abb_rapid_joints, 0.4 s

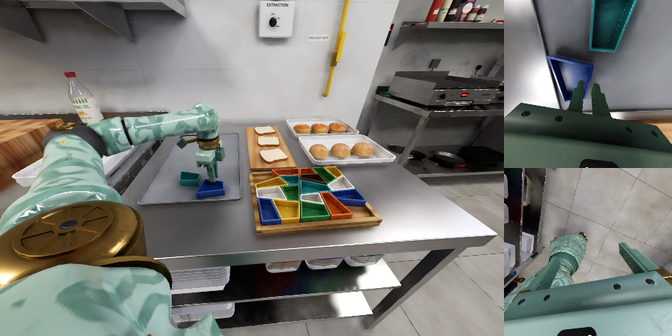R joints 170 72 -129 128 -104 126 -173, 348 -329 1088, 0 0 -100, -1 -100 0, 110. L joints 89 96 -78 103 126 -109 -8, 381 547 921, 0 0 -100, 77 63 0, 15. Torso joints 247. Base. Head 50 34. Camera 162 68 1300, 53 64 -56, 77 -64 0
T_ROB_R: MoveAbsJ [170.3,72.2,-129.2,127.6,-103.6,125.7,-172.5], vmax, fine, tool0;
T_ROB_R: g_MoveTo 110.0;
T_ROB_L: MoveAbsJ [89.1,95.6,-77.6,102.9,126.2,-109.0,-8.3], vmax, fine, tool0;
T_ROB_L: g_MoveTo 15.2;
Set_torso [247.4];
Set_base [0.0,0.0,0.0];
Set_head [50.3,33.9];

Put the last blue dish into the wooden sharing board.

T_ROB_L: MoveAbsJ [87.5,95.6,-79.4,103.0,123.3,-104.3,-10.5], vmax, fine, tool0;
Set_base [0.0,-0.1,0.0];
